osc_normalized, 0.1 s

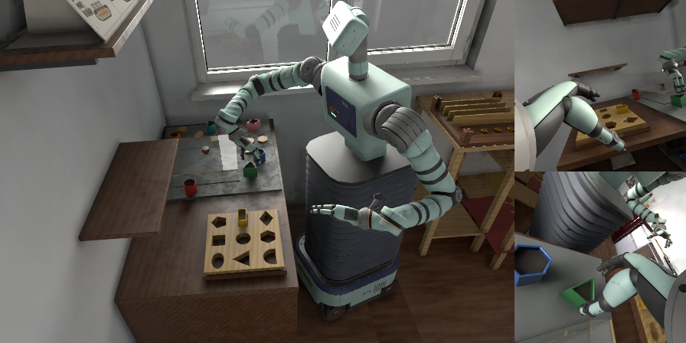R 392 -204 90, 0 0 -100, -54 84 0, 66, tips 13 0 104, 20 79 106, 6 79 105. L 309 248 163, 27 -74 -62, -84 14 -53, 81, tips 13 10 103, 18 -89 104, 3 -90 105. Base. Camera 782 933 1005, -27 -73 -63, -92 39 -6

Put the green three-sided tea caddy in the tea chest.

[0.000, 0.000, -0.023, 0.000, 0.000, 0.000, -0.65, 0.000, 0.000, 0.000, 0.000, 0.000, 0.000, 0.000, 0.000, 0.000, 0.000, 0.000, 0.000, 0.000, 0.000, 0.000, -1.00, 0.000, 0.000, 0.000, 0.000, 0.000, 0.000, 0.000, 0.000, 0.000, 0.000, 0.000, 0.000]
